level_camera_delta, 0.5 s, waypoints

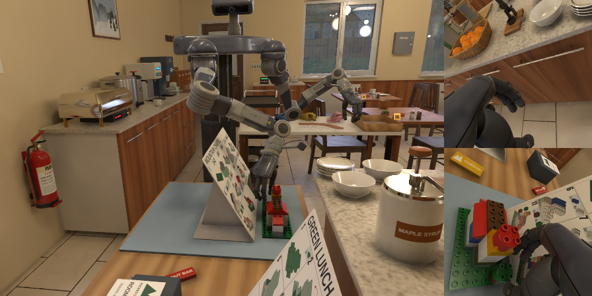R 143 459 951, 0 100 0, -61 0 -79, 42, tips 14 18 124, 24 75 125, 5 75 125, -10 42 59, -22 41 54. L 633 303 1467, 0 100 -1, -38 1 93, 42, tips 15 -18 124, 24 -75 126, 7 -75 125, -10 -40 66, -22 -40 59. Base. Camera 548, -1 29 96, 100 3 0

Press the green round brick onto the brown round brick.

R467400509500501500499t500500500i499500500m500500500r500499505l500499504 L500500500t499500500i500500500r500500500l501500499 B500500500
